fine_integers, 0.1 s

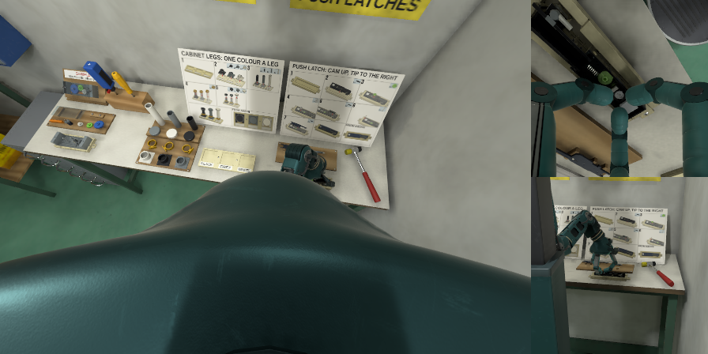R 388 -158 21, 0 0 -100, -21 98 0, 17, tips 0 -16 136, 14 8 136, -15 9 136. Camera 87 2 774, 37 1 -93, 3 -100 0
38764,-15816,2058,-3376,31217,1,1654,0,-1644,13628,1408,813,13615,-1473,851,13601

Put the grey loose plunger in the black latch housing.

39884,-16381,3452,-3377,31219,0,2302,0,-1941,13627,1707,1012,13615,-1758,1042,13603
